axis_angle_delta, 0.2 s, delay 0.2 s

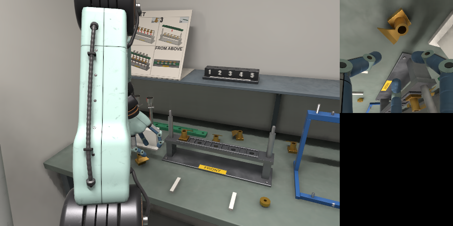R 392 158 83, 21 -26 -94, 95 -15 25, 55, tips 0 -35 147, 31 18 146, -31 18 147. Base. Camera -239 -213 558, 83 37 -42, 40 -92 -3

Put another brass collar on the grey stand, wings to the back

position: -0.3 1.8 -0.2; rotation: -0.42 0.45 0.79 2.9; gripper: 5.6; thumb: 0.0 0.0 0.0; index: 0.0 0.0 0.0; middle: 0.0 0.0 0.0
base: 0.0 0.0 0.0
